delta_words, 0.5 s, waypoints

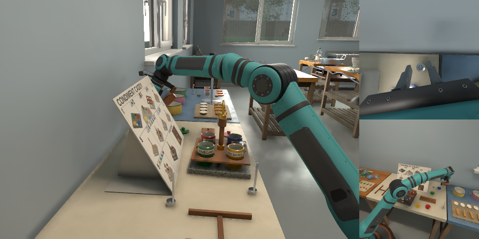R -171 316 1187, -49 87 -7, -14 0 99, 38. Camera 408, 0 31 95, 100 -1 0

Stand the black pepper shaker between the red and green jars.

R left 1 down 31
